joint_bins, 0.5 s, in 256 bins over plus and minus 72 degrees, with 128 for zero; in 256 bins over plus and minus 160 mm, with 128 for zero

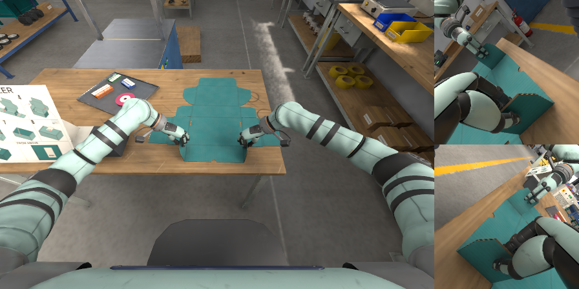R joints 47 47 -52 92 111 -67 -33, 457 -111 863, 1 6 -100, 3 100 6, 0, tips 13 32 104, 17 42 105, 3 43 105. L joints 39 40 -34 87 112 -87 -35, 465 145 862, 0 -7 -100, 3 100 -7, 0, tips 13 -33 104, 19 -44 105, 3 -44 105. Torso joints 287. Base. Head 0 52. Camera 109 3 1403, 55 0 -84, 0 -100 0

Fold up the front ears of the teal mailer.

128 128 128 128 128 128 128 0 128 128 128 128 128 128 128 128 128 128 128 128 128 128 128 128 0 128 128 128 128 128 128 128 128 128 128 128 128 128 128 128
